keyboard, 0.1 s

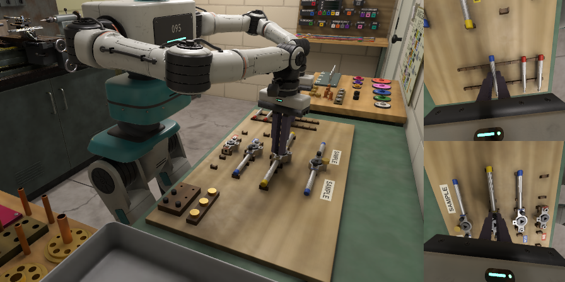R 190 411 775, 0 100 0, -76 0 66, 11. L 299 444 1093, 0 100 0, -90 0 43, 13. Base. Camera 483, 0 45 90, 100 0 0

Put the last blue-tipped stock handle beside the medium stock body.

R> x5 L> x6
